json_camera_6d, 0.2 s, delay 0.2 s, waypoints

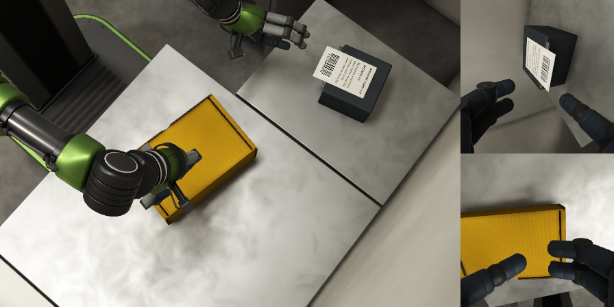R -108 53 1096, 3 24 97, -78 61 -13, 20, tips 0 -19 129, 12 18 131, -12 17 131. L 124 -225 1207, 86 30 41, -43 2 90, 48, tips 0 33 146, 12 -32 147, -12 -33 147. Base. Camera 2030, 1 -25 -97
{"right": {"position": [-0.108, 0.053, 1.096], "rotation": [0.628, 0.751, -0.204, -0.778, 0.615, -0.131], "gripper": 0.020, "thumb": [0.000, -0.019, 0.129], "index": [0.012, 0.018, 0.131], "middle": [-0.012, 0.017, 0.131]}, "left": {"position": [0.124, -0.225, 1.207], "rotation": [-0.263, 0.953, -0.150, -0.432, 0.023, 0.902], "gripper": 0.048, "thumb": [0.000, 0.033, 0.146], "index": [0.012, -0.032, 0.147], "middle": [-0.012, -0.033, 0.147]}, "base": [0.000, 0.000, 0.000]}

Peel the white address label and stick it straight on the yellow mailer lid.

{"right": {"position": [-0.108, 0.053, 1.096], "rotation": [0.630, 0.750, -0.203, -0.776, 0.617, -0.131], "gripper": 0.020, "thumb": [0.000, -0.019, 0.130], "index": [0.012, 0.018, 0.131], "middle": [-0.012, 0.017, 0.130]}, "left": {"position": [0.132, -0.218, 1.226], "rotation": [-0.255, 0.953, -0.166, -0.353, 0.068, 0.933], "gripper": 0.037, "thumb": [0.000, 0.027, 0.145], "index": [0.012, -0.028, 0.146], "middle": [-0.012, -0.027, 0.146]}, "base": [0.000, 0.001, 0.000]}
